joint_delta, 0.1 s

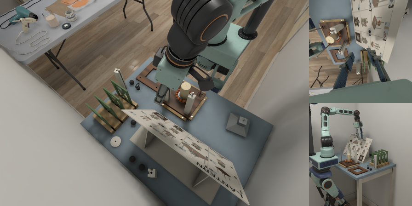R joints -70 43 -85 97 32 75 58, 492 48 290, 4 -23 -97, 98 21 -1, 50. Torso joints 374. Base. Camera 692 203 698, -33 -33 -88, -63 78 -6

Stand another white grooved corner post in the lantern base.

R584517559373526553478500 B500500500
